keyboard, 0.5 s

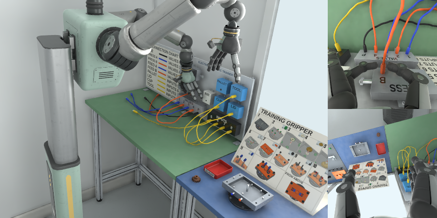R 265 371 1165, 0 100 0, -48 0 88, 126, tips 0 -75 145, 23 74 147, 0 74 147, -23 74 147. L 178 673 1671, 12 99 9, -58 0 82, 18, tips 0 19 129, 23 -100 131, 0 -17 130, -23 -100 132. Base. Camera 1707, 3 42 91, 100 -6 0

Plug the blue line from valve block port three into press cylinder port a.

R> a1 s1 L> a51 r35 s32 q4 z2 thumb 0 -2 -1 middle 0 3 0 ring 0 -1 -1
